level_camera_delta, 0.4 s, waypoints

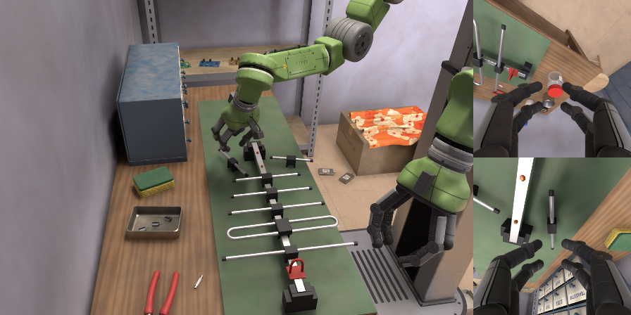R -17 581 888, -22 91 34, -84 0 -54, 29, tips 19 -22 147, 18 23 147, -18 23 146, -18 -22 146. L 245 474 416, -34 91 -25, 59 0 -81, 30, tips 19 23 147, 18 -23 146, -18 -22 146, -18 22 146. Base. Camera 683, 0 58 81, 100 1 0

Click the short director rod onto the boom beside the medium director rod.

R495556506503501501501t500500500i500500500m500500500r500500500 L500500500500500500501i500500500m500500500r500500500 B500500500
